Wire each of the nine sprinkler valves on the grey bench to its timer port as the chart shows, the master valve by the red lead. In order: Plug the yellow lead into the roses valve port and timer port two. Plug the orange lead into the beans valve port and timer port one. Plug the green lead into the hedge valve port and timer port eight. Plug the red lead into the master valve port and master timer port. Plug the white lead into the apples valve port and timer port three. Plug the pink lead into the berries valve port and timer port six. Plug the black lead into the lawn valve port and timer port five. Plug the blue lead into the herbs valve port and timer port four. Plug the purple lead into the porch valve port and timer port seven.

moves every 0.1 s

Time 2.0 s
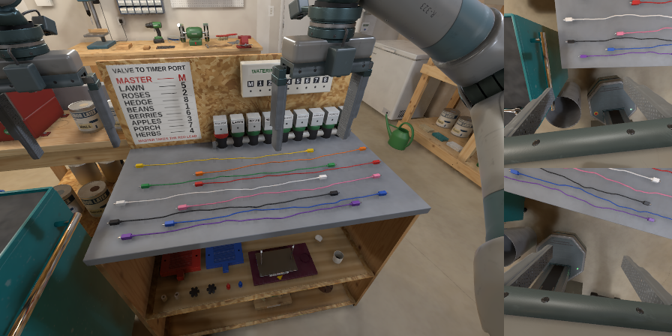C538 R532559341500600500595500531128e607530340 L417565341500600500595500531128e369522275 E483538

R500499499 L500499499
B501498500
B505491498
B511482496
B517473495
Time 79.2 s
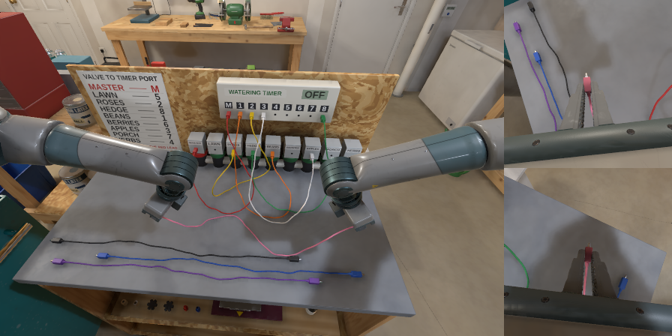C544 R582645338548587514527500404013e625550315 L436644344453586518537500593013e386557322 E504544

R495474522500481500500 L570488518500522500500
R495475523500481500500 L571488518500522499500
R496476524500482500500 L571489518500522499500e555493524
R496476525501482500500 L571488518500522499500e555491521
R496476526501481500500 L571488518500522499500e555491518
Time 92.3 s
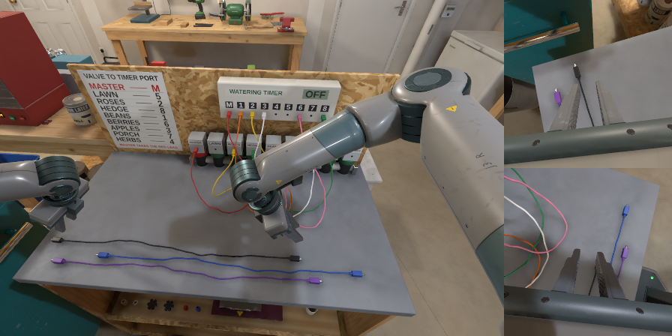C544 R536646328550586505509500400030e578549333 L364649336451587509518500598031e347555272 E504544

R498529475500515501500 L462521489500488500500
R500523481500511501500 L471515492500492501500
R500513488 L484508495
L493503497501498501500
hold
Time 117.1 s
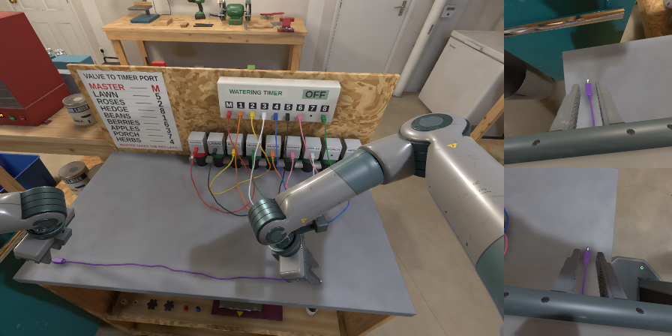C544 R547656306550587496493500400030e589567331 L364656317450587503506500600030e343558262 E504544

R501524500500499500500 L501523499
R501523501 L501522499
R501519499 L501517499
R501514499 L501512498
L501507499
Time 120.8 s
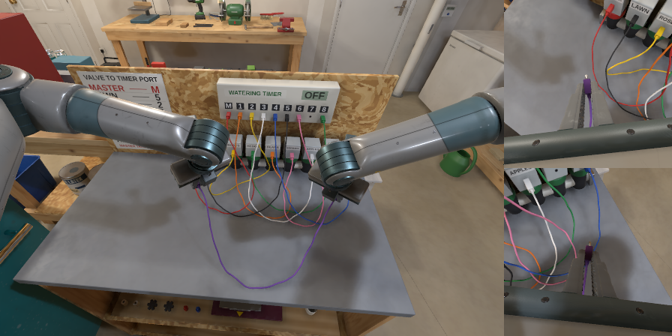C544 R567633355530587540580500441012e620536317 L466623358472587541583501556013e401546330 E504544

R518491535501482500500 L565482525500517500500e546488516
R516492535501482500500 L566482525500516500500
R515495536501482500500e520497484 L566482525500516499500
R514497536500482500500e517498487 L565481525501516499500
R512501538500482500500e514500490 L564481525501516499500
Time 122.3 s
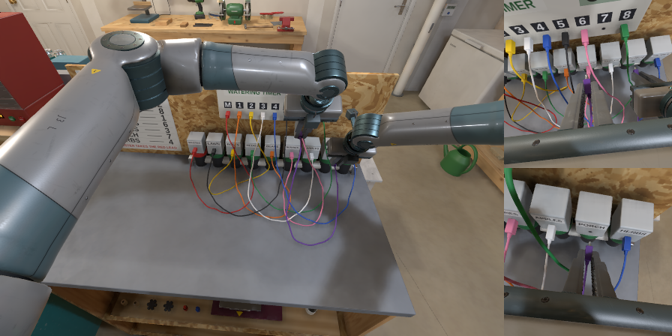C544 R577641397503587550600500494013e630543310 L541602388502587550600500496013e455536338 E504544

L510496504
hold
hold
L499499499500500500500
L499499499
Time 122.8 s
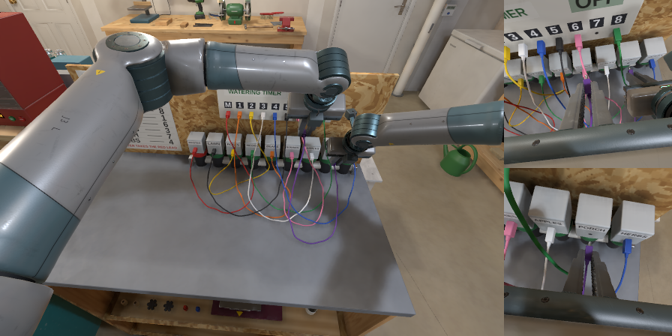C544 R577641398503586550600500494013e630544311 L543602389503587550600500494013e457537338 E504544

hold
hold
hold
R498498499 L497499498
L496499498
hold
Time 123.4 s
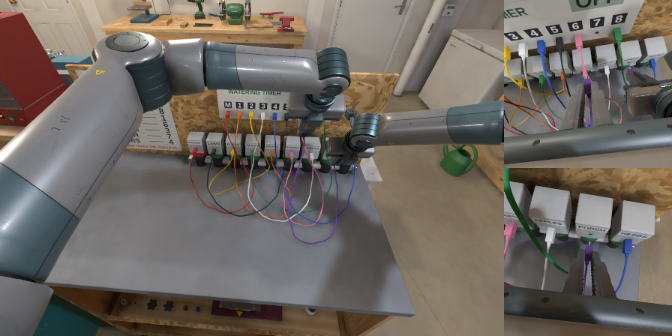C544 R577641398503586550600500494013e630544311 L542602389503587550600500494013e457537338 E504544

hold
hold
hold
R499499504
R499499509
R499499512
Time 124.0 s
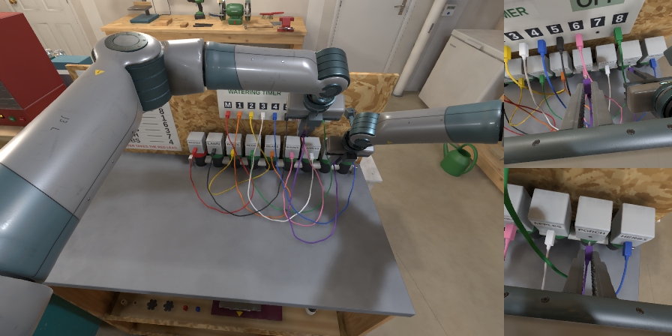C544 R577641400503587550600500494013e629544312 L542602389503587550600500494013e456537338 E504544

R499498511
R500498511
R500498510
R500498511
R500499510
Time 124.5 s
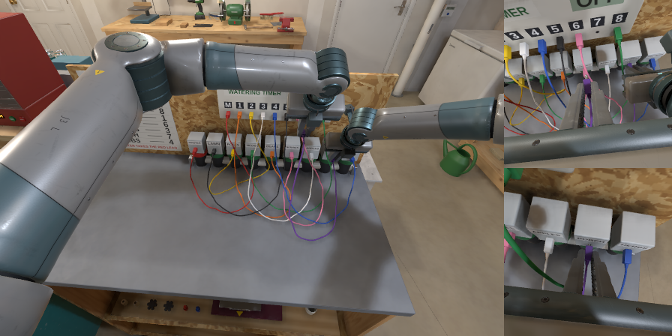C544 R577641404503587549600500494012e627544314 L542602390503586550600500494013e457537339 E504544

R500499510
hold
R500499505
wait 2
R500499502
R499499500501500500518
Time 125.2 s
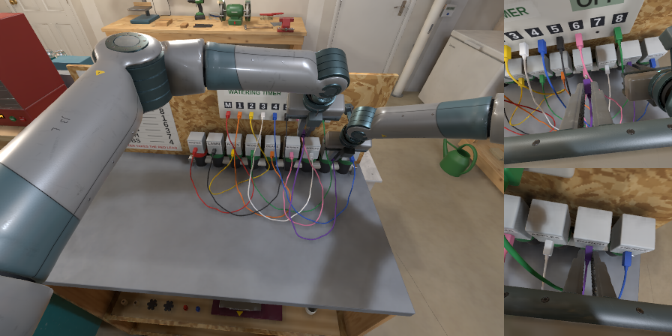C544 R577641405503587549600500494012e626545315 L542602390503587550600500494013e457537339 E504544

R499499499
hold
hold
R499496495
R499493487
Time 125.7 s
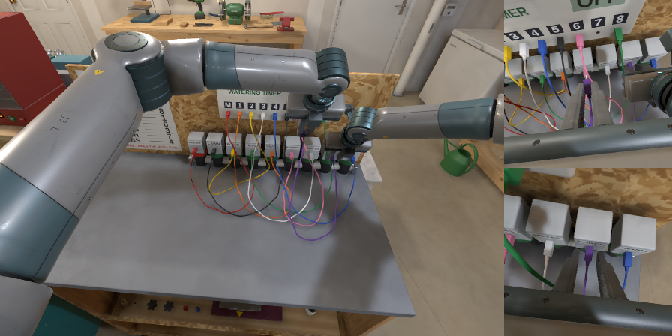C544 R577641404503587549600500494030e626544314 L542602389503587550600500494013e457537338 E504544

R498489476
R496484462
R495480450 L501499499
R495477441e524484477 L509499498
R497475437e524482475 L518499500
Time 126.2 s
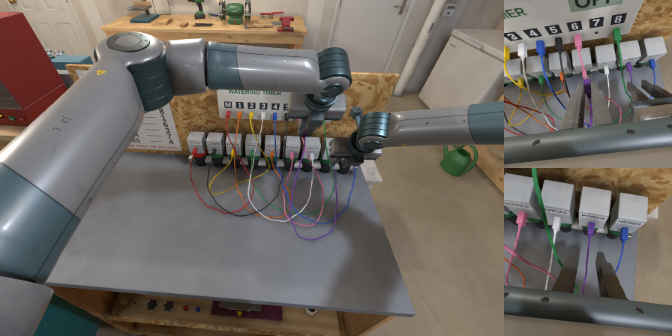C544 R576634387503587550600500494030e634540307 L544602389503587550600500494013e457537338 E504544

R502477438 L523500512
R509480442 L523501526e533507495
R519487456 L516502537e529508495
R524493470 L509502540
R520497484 L503501536
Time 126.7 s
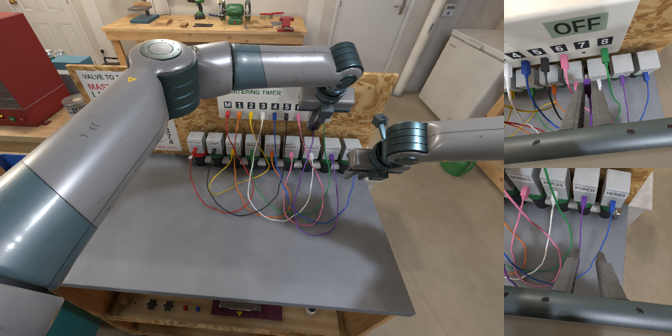C544 R582628369503587550600500494030e646536295 L551603401503587549600500494013e469539337 E504544

L500500528
L499499517
hold
hold
hold
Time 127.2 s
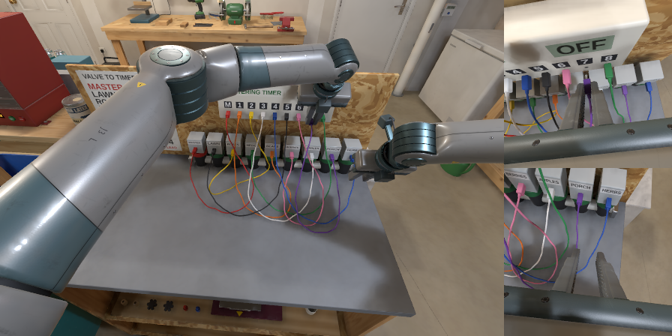C544 R584627368503587550600500494030e648536292 L551603407503587550600500494013e472541336 E504544

hold
hold
L499499504
L500499509
L501499512
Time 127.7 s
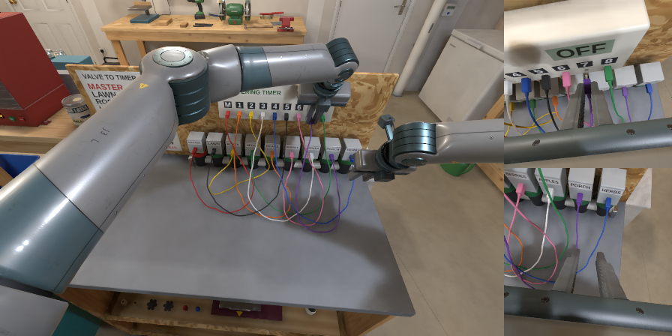C544 R584627368503587549600500494030e648536292 L551603409503587550600500494013e473541336 E504544

L501499511
L500499511
L499499510
L499499511
L499499511
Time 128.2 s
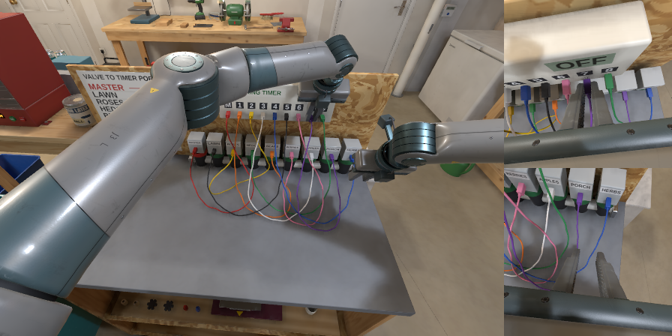C544 R584627368503587550600500494030e648536293 L552603413503587549600500494013e477543336 E504544

L499499510
hold
hold
hold
L498500503
L498500501502500500517
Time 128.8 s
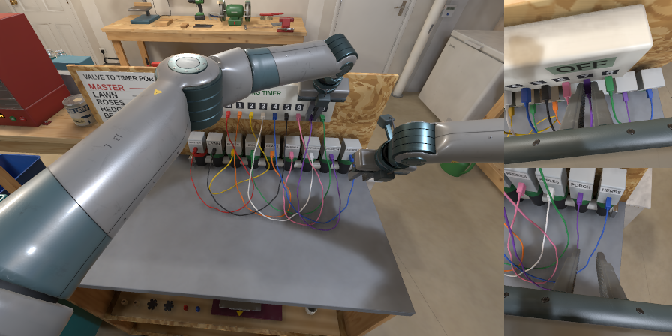C544 R584627368503587550600500494030e648536293 L552603414503587548600500494013e479543335 E504544

L498500500
hold
hold
L498496495
R499495495 L497494487
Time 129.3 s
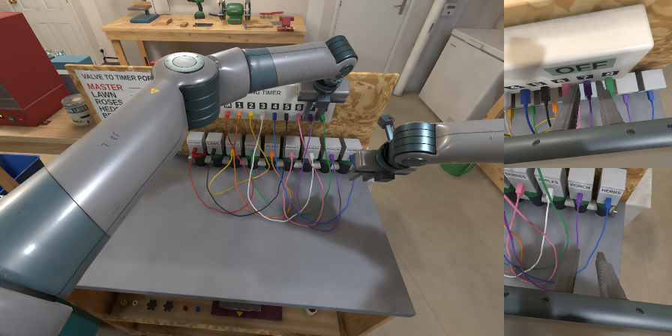C544 R584627368503587549600500494030e648536292 L552604413503587550600501494030e477543335 E504544

R500494494 L497492476e488490502
R501492491 L496489462
R502491489 L493487451
R502489487 L487486443
R502487486 L479487440
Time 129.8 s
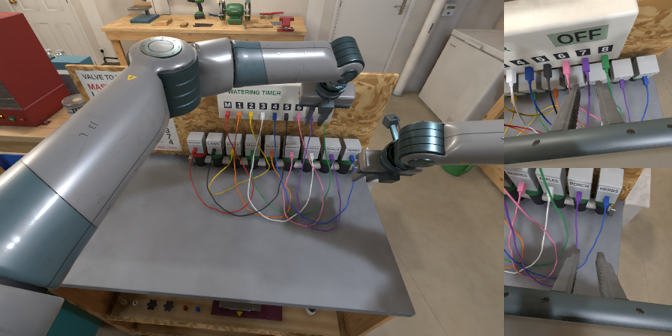C544 R585625364503587550600500494030e650535289 L550600399503586550600500494030e468537337 E504544

R503486485 L470489441e460484504
R503486484 L461493445e456487504
R503486484 L454495450e453486502
R503486485 L450498453
R503488486 L447498456
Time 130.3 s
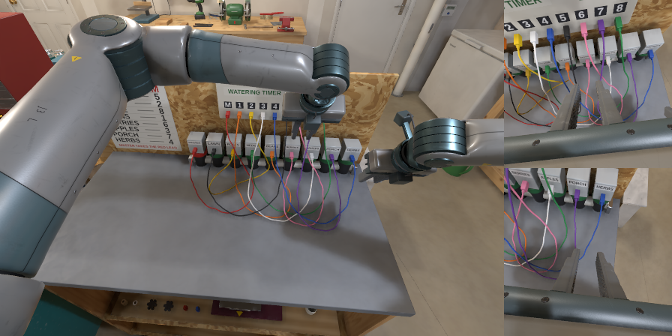C544 R587619359503587550600500494030e653533283 L536597378503586551600500493030e449531338 E504544

R502489488 L447499457
R502490489 L451499460
R501491490 L456500465
R501492492 L464500472
R501494494 L473500479
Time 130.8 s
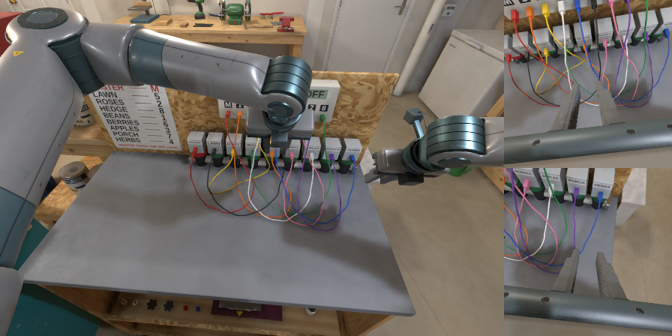C544 R588616355503587550600500494030e656532279 L518597362503586550600500493030e431529337 E504544

R500496496 L483499486
hold
hold
hold
hold
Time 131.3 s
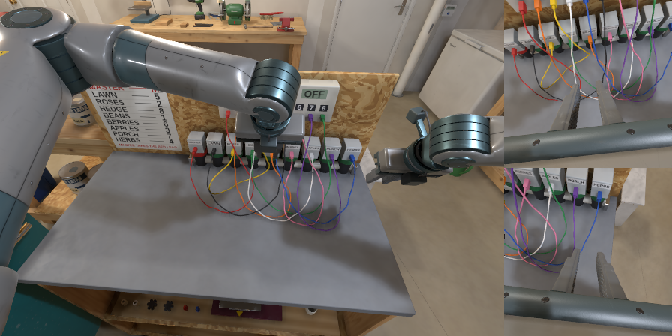C544 R589615354503587550600500494030e656532279 L514597359503587550600500494030e428529336 E504544

hold
hold
hold
hold
hold
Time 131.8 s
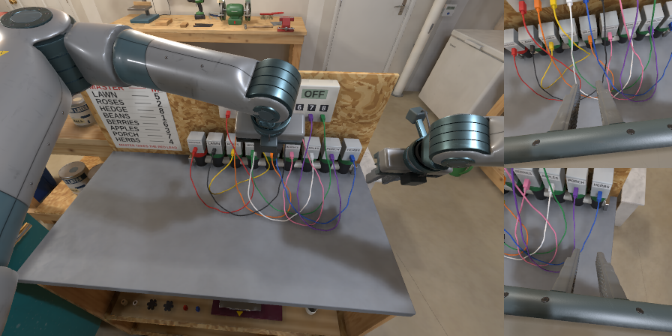C544 R588615354503587550600500494030e656532279 L514597359503587550600501494030e428529336 E504544

done
